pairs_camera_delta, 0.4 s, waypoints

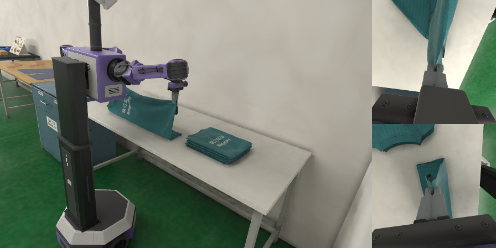R -71 -141 1493, -9 92 38, -63 24 -73, 4. L -536 -330 1836, -10 92 37, -64 23 -74, 3. Base. Camera 696, 9 -92 -38

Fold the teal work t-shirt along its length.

R: position x=+20 y=+17 z=+35 rotation rx=-1.1 ry=-0.3 rz=+0.6 grip=-3 | L: position x=+19 y=+18 z=+35 rotation rx=-0.8 ry=-0.3 rz=+0.5 grip=-2 | base forward=+0 left=+0 turn_left=+0.0
